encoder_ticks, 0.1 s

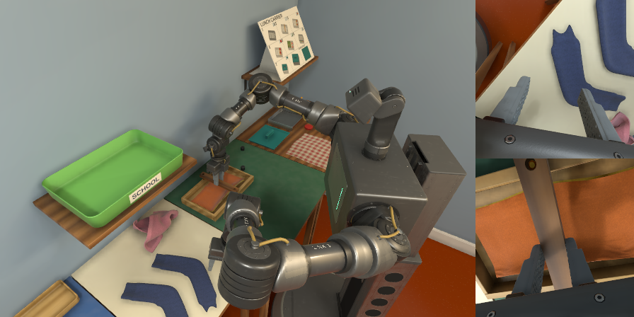R joints 106 27 -125 92 -59 14 1, 575 -247 71, 3 5 -100, -46 -89 -6, 27. L joints 115 33 -116 128 -70 -5 -84, 477 230 141, 24 2 -97, 97 7 24, 60. Torso joints 687. Base. Camera 357 739 991, 10 -78 -62, -99 -12 -1
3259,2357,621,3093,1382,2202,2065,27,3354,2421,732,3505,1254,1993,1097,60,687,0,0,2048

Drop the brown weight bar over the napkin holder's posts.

3256,2354,612,3091,1391,2200,2067,0,3355,2421,732,3505,1254,1994,1098,60,687,0,0,2048
